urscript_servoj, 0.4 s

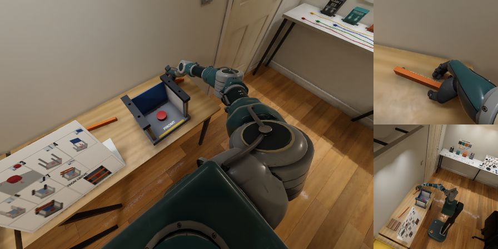R joints 56 41 -72 41 106 -29 -3, 705 -330 19, 8 41 -91, 98 -19 0, 40, tips 15 19 124, 23 75 126, 6 74 125, -10 40 66, -21 39 59. Torso joints 740. Base. Head -37 62. Camera 105 -43 661, 37 -28 -89, -60 -80 0
servoj([0.9820, 0.7187, -1.2577, 0.7201, 1.8484, -0.5045, -0.0497])
rq_move(148)
set_thumb([0.015, 0.019, 0.124])
set_index([0.023, 0.075, 0.126])
set_middle([0.006, 0.074, 0.125])
set_ring([-0.010, 0.040, 0.066])
set_little([-0.021, 0.039, 0.059])
set_torso([0.740])
set_base([0.000, 0.000, 0.0000])
set_head([-0.6497, 1.0899])

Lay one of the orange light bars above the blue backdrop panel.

servoj([0.9822, 0.7180, -1.2597, 0.7200, 1.8468, -0.5035, -0.0475])
rq_move(178)
set_thumb([0.015, 0.024, 0.124])
set_index([0.023, 0.069, 0.126])
set_middle([0.006, 0.069, 0.125])
set_little([-0.022, 0.039, 0.058])
